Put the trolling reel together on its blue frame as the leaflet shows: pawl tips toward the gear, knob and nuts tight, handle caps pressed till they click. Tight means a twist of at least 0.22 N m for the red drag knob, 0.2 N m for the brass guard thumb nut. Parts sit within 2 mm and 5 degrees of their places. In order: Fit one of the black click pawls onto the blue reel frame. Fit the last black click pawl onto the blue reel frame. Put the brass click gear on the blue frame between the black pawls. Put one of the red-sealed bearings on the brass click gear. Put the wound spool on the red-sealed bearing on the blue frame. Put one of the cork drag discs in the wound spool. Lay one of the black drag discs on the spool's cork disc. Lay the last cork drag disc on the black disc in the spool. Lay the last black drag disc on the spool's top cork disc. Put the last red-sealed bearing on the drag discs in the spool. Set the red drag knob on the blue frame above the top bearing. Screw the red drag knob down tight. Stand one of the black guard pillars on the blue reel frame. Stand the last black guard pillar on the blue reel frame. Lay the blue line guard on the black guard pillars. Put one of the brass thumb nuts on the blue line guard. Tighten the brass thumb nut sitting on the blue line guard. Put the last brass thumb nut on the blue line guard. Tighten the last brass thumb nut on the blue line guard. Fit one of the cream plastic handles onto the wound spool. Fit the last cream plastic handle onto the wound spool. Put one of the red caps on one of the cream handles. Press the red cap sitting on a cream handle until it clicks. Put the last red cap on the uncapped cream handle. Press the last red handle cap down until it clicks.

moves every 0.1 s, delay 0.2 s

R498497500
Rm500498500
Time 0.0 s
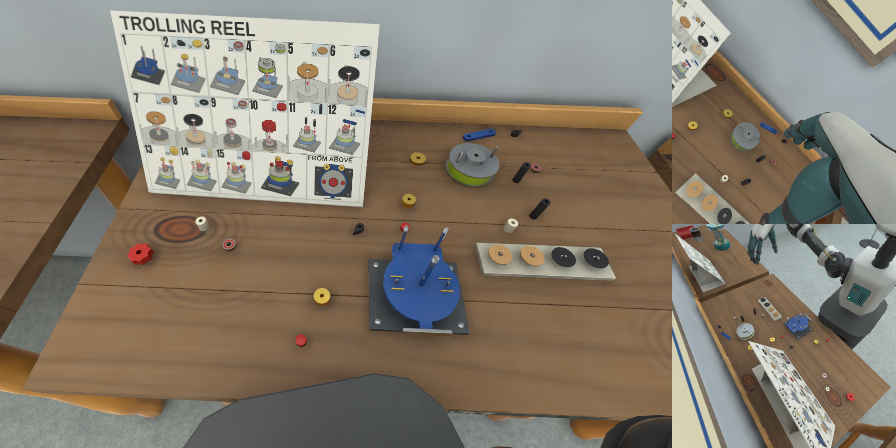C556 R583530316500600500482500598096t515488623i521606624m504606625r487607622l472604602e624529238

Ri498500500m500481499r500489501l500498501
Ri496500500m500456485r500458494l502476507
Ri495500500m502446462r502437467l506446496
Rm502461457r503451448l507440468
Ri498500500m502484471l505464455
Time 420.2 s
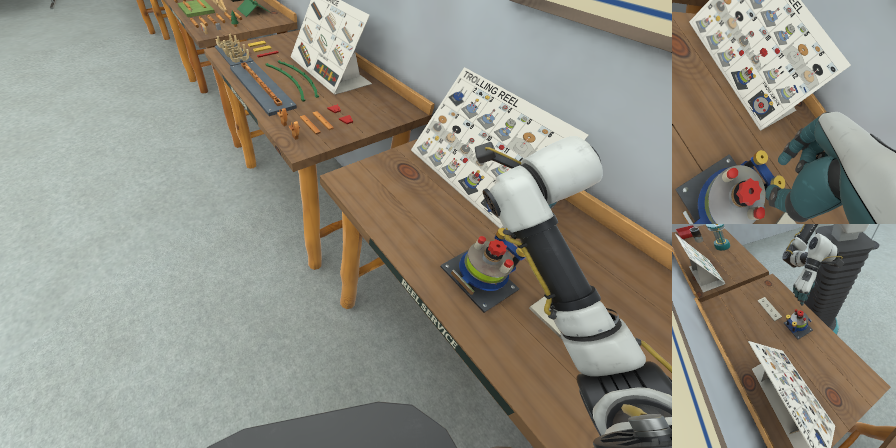C549 R588617357501600501557499582014t515527625i515567625m506544574r491541566l479539560e593611270

hold
hold
hold
hold
hold
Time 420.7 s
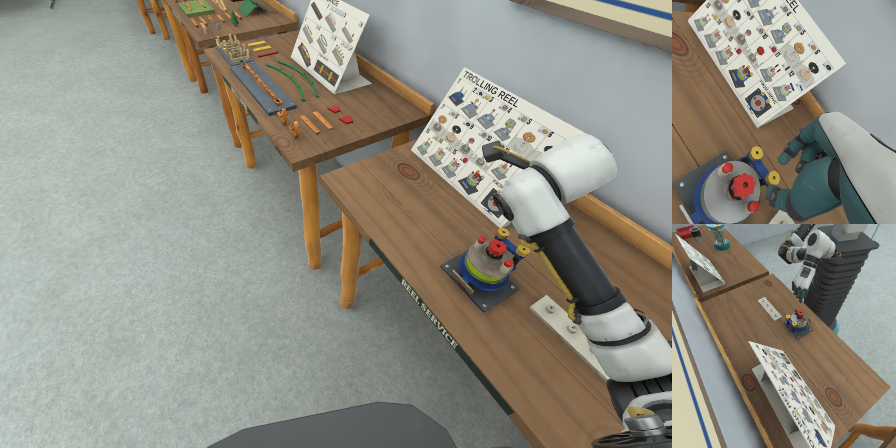C549 R589617355500600500557500582014t515527625i515567625m506544574r491541566l479539560e598609268

hold
hold
hold
hold
hold
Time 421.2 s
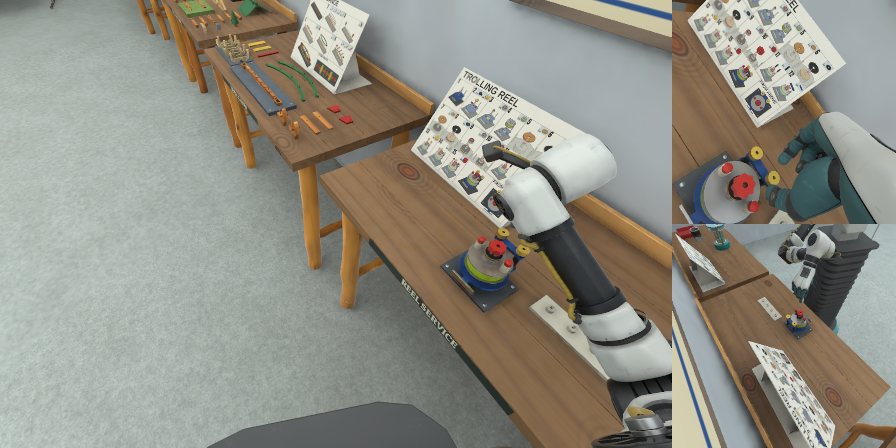C549 R589617355500600500557500582014t515527625i515567625m506544574r491541566l479539560e598609268

hold
hold
hold
hold
hold
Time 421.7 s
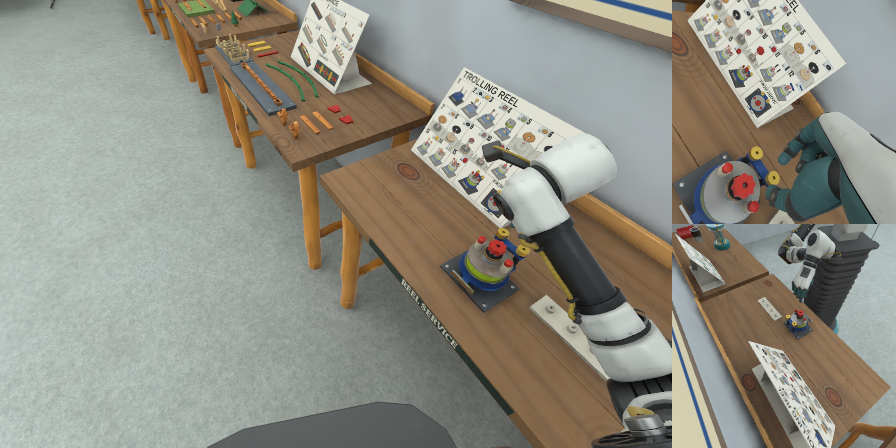C549 R589617355500600500557500582014t515527625i515567625m506544574r491541566l479539560e598609268

done
